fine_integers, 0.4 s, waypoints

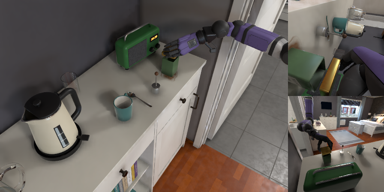R 680 44 132, 84 -5 -55, 5 100 -1, 70, tips 15 3 122, 21 88 123, 4 88 123, -12 82 120, -28 84 106. Base. Camera 253 877 800, 40 -56 -73, -82 -58 0
68041,4425,13244,557,21469,-377,6972,1517,328,12240,2142,8802,12295,404,8799,12301,-1228,8220,11967,-2761,8358,10571,0,0,0

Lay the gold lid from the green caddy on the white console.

67972,3986,13345,742,21462,-477,5309,1620,2107,12127,2032,7683,12297,403,8439,12285,-1232,8199,11967,-2760,8353,10573,-14,-2,0
